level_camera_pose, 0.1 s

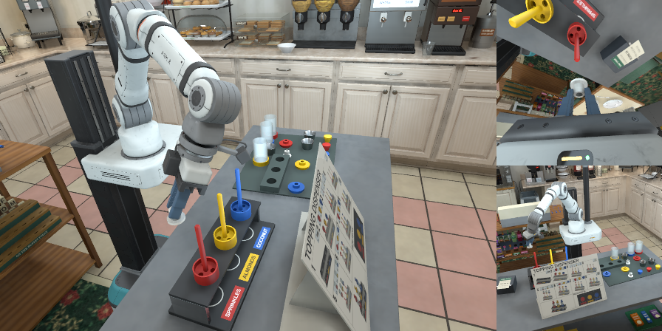R -165 384 461, -44 89 -13, 32 1 -95, 20. Base. Camera 690, -3 54 84, 100 6 0
R459596365456589487532501405020 B500500500

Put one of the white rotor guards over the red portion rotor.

R459598365456589486532501405014
